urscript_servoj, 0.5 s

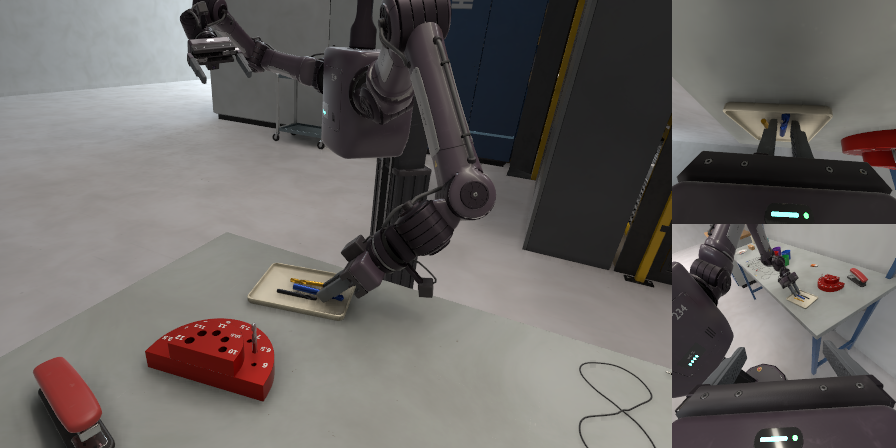R joints 99 50 -68 104 -66 55 -110, 408 -29 315, -30 79 -53, 95 29 -11, 110. L joints 153 51 105 99 66 32 95, 297 540 20, 55 -42 -72, 61 80 0, 19. Torso joints 650. Camera 483 1091 418, -30 -85 -42, -95 31 5
servoj([1.7314, 0.8678, -1.1852, 1.8108, -1.1525, 0.9626, -1.9114]) # right
rq_move(0) # right
servoj([2.6737, 0.8899, 1.8407, 1.7280, 1.1560, 0.5535, 1.6599]) # left
rq_move(211) # left
set_torso([0.650])

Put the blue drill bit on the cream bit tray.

servoj([1.7313, 0.8687, -1.1848, 1.8116, -1.1525, 0.9630, -1.9114]) # right
servoj([2.7276, 0.8201, 1.7591, 1.7454, 1.2225, 0.5997, 1.7150]) # left
rq_move(166) # left
